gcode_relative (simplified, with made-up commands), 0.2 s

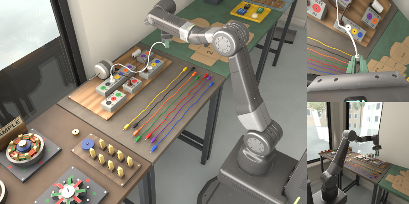R 656 -171 1013, 10 -21 -97, 56 -79 23, 11. Base. Camera -49 845 1839, 44 -55 -71, -80 -60 -3

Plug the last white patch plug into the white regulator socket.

G91 G1 X3.7 Y9.6 Z5.9 A4.5 B-5.9 C-4.1 S0.0
